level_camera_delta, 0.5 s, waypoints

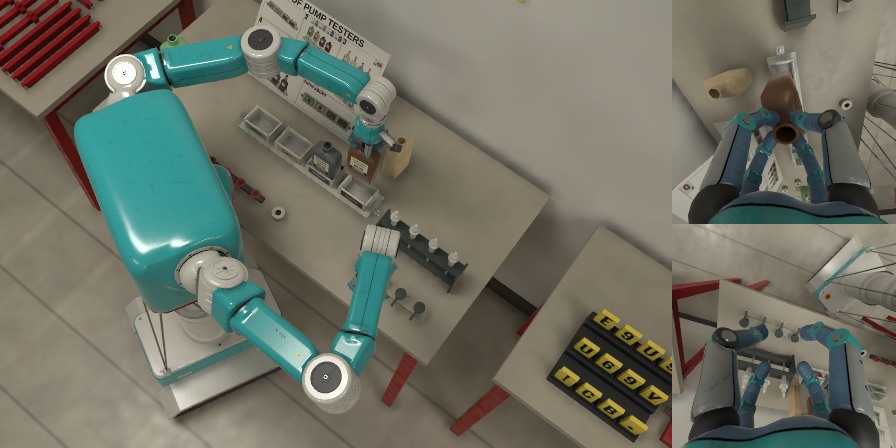R 146 1517 567, 1 100 1, -44 0 90, 50, tips 0 -32 123, 32 0 123, 0 32 123, -32 0 123. L 144 1529 926, -1 100 1, -8 1 -100, 21, tips 0 18 122, 15 0 123, 0 -17 122, -19 0 123. Base. Camera 1796, 4 91 42, 100 -4 0

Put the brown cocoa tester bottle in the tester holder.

R500500500t500500500i500500500m500500500r500500500 L500570501500505500485t500485492i478501487m497521488r525501485 B500500500
